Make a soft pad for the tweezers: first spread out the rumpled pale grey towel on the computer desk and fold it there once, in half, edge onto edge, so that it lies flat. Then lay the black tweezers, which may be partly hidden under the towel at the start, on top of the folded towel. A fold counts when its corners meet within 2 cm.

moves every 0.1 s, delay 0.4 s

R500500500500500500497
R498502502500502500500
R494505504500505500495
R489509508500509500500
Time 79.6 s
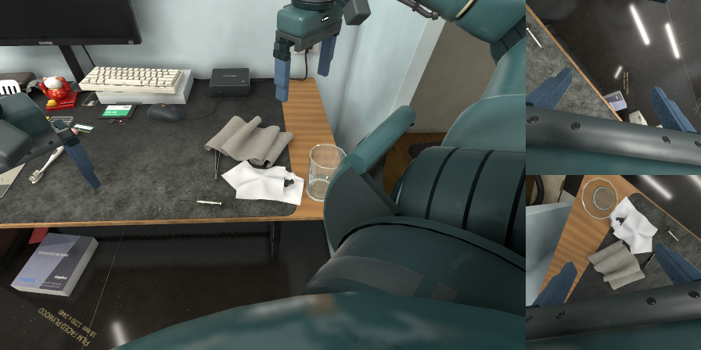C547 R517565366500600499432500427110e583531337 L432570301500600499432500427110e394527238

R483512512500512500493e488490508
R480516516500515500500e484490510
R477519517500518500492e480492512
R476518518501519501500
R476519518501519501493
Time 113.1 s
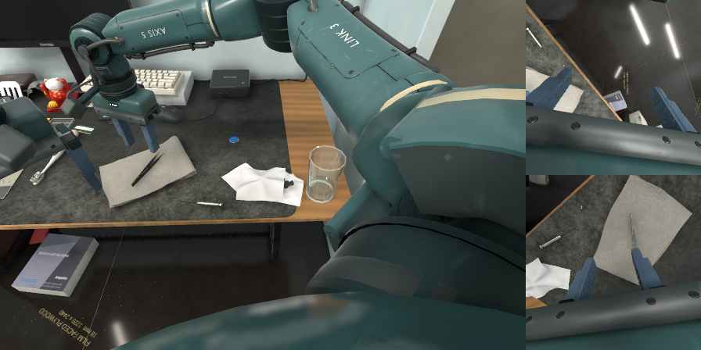C547 R436598363500600500406500533050e508526348 L432571301500600499432500427110e394527238

hold
hold
hold
hold
hold
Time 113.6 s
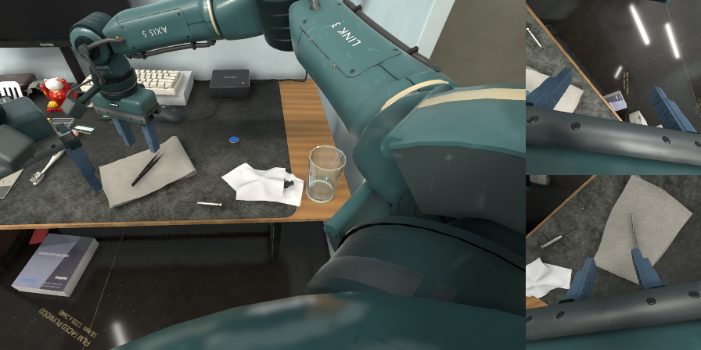C547 R437598362500600500406500533050e508526348 L432571301500600499432500427110e394527238

hold
hold
hold
hold
hold
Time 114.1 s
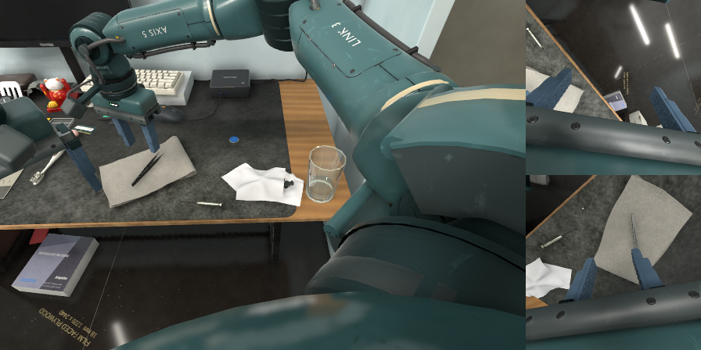C547 R437598362500600500406500533050e508526348 L432571301500600499432500427110e394527238

done
